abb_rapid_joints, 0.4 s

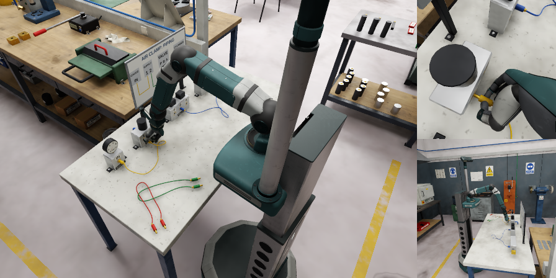R joints -7 67 91 9 108, 627 93 37, 29 61 -74, -1 -77 -64, 2, tips 17 33 107, 19 55 109, 7 45 63. Torso joints 840. Base. Camera -240 661 1105, 44 -53 -72, -77 -64 0
MoveAbsJ [-6.5,66.6,90.9,9.3,107.6], vmax, fine, tool0;
g_MoveTo 1.5;
Set_thumb [17.2,33.2,106.8];
Set_index [18.6,54.7,108.5];
Set_middle [6.8,44.7,62.6];
Set_torso [839.6];
Set_base [0.0,0.0,0.0];

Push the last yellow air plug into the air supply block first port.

MoveAbsJ [-6.7,64.8,96.4,5.6,107.5], vmax, fine, tool0;
g_MoveTo 0.0;
Set_thumb [18.2,41.2,101.8];
Set_index [21.7,41.8,100.5];
Set_middle [6.8,45.7,61.6];
